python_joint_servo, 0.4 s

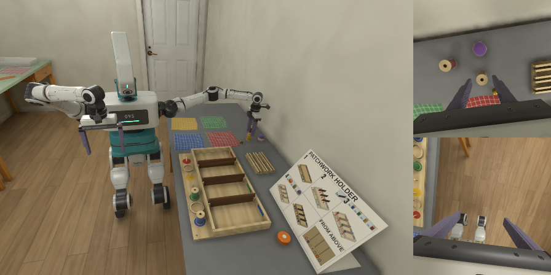R joints 135 22 -105 84 -50 98 -121, 430 -95 225, 0 0 -100, 0 -100 0, 128. L joints 51 110 -59 51 103 -94 31, 139 795 58, 0 0 -100, 100 -7 0, 61. Torso joints 215. Base. Camera 1276 83 803, -80 27 -53, 28 96 7
right.servo_j([2.349, 0.385, -1.841, 1.460, -0.869, 1.706, -2.117])
right.gripper.move(0.128)
left.servo_j([0.897, 1.925, -1.024, 0.889, 1.801, -1.636, 0.538])
left.gripper.move(0.061)
torso.move(0.215)
base.move(0.000, 0.000, 0.000)

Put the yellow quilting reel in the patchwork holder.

left.servo_j([0.921, 1.926, -1.080, 0.907, 1.815, -1.602, 0.544])
